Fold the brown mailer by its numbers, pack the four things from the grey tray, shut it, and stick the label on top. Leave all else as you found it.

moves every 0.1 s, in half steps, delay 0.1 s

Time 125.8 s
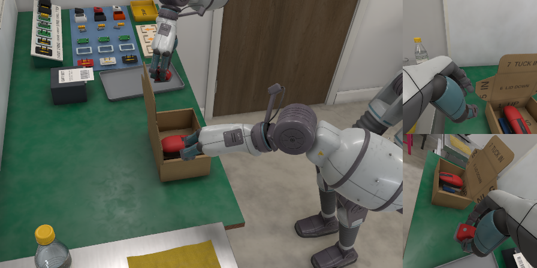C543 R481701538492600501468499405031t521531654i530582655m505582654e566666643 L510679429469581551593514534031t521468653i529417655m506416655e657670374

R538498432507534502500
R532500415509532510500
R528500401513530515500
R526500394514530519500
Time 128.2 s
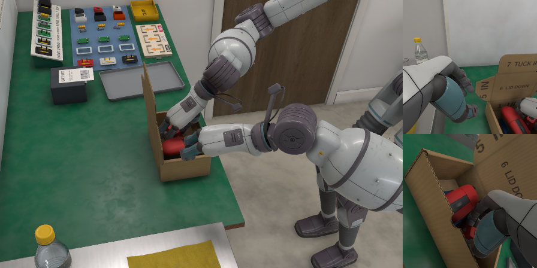C543 R491725491476593529423500436035t522529653i530584655m506584655e559686600 L510679429469581551593514534031t521468653i529417655m506416655e657670374

hold
hold
Rt500500499m500501500
R498498501t500501500
R497478503
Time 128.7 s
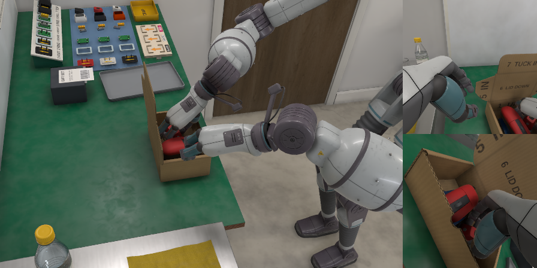C543 R491725491476593529423500436039t522528653i530587655m506587655e559686600 L510679429469581551593514534031t521468653i529417655m506416655e657670374

R498454507
R506424506
R514408506499502498500e478470505
R517410516489504493500e484474517
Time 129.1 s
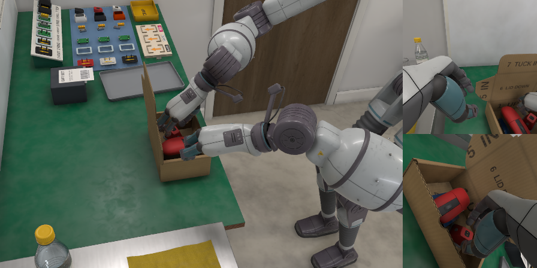C543 R491713492476593529423500436038t522528653i530587655m506587655e556681601 L510679429469581551593514534031t521468653i529417655m506416655e657670374

R517426528481508485500e499486536
R516454539475510479500
R510470541472510477500
R506484540470510478500
